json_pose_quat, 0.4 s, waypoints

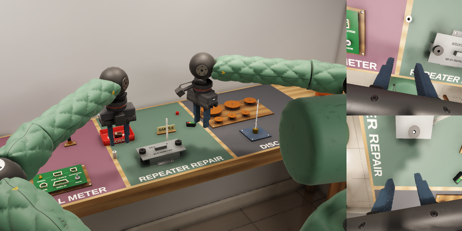R 773 -380 897, 0 0 -100, 100 -5 0, 38. L 860 -94 897, 0 0 -100, -33 -94 0, 38. Camera -88 461 1560, 68 -56 -47, -64 -76 -2
{"right": {"position": [0.773, -0.380, 0.897], "rotation": [0.001, 0.725, 0.689, 0.000], "gripper": 0.038}, "left": {"position": [0.860, -0.094, 0.897], "rotation": [0.001, -0.985, 0.170, -0.002], "gripper": 0.038}}

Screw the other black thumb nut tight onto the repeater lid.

{"done": true}
